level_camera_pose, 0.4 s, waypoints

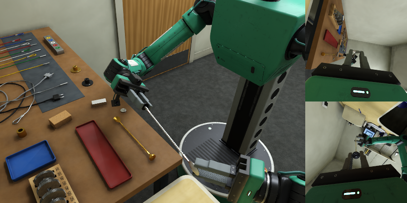R -23 442 518, 49 0 -87, 71 58 40, 23. L 106 442 304, -94 0 34, 0 -100 -1, 23. Camera 651, 0 64 77, 100 -1 0
R494610379549500413571558540023 L526610326406500534500400499023

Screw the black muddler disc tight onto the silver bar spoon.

R494610380549501413587506549036 L526610326406500534500400499000
